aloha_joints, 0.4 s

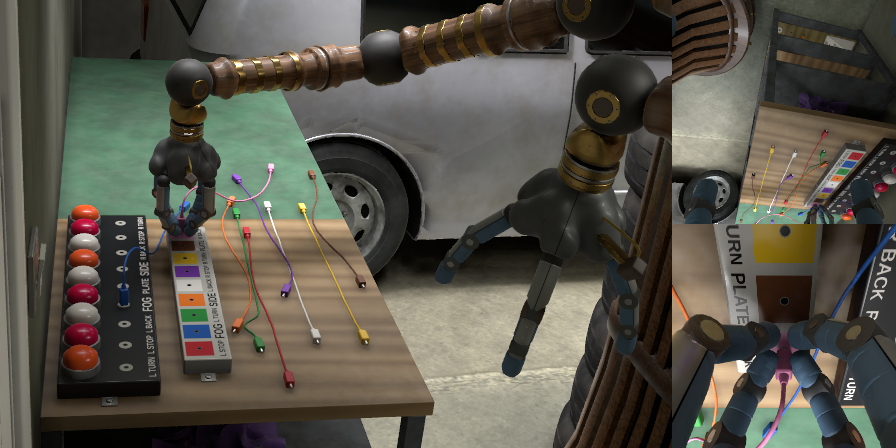R joints 56 64 -85 82 60 -92 70, 734 -420 55, 0 -6 -100, 71 -70 4, 17, tips 0 -18 179, 17 0 179, 1 18 179, -18 -1 179. L joints 99 97 -84 143 -75 78 102, 394 367 322, 5 -20 -98, 53 83 -15, 195, tips 0 110 179, 110 0 179, 0 -110 179, -110 0 179. Torso joints 452. Base. Camera 891 1336 885, -23 -88 -42, -97 21 10
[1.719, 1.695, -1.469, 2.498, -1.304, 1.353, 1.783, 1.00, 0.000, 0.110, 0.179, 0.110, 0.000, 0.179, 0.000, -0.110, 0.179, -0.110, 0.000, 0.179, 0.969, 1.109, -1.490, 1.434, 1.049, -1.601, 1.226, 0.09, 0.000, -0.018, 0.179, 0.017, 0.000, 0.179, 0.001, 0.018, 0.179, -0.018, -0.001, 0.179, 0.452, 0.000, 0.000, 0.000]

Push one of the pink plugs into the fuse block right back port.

[1.717, 1.696, -1.469, 2.497, -1.303, 1.354, 1.784, 1.00, 0.000, 0.110, 0.179, 0.110, 0.000, 0.179, 0.000, -0.110, 0.179, -0.110, 0.000, 0.179, 0.965, 1.103, -1.492, 1.423, 1.047, -1.593, 1.220, 0.01, 0.000, -0.018, 0.179, 0.017, 0.000, 0.179, -0.010, 0.001, 0.168, -0.004, 0.013, 0.171, 0.452, 0.000, 0.000, 0.000]
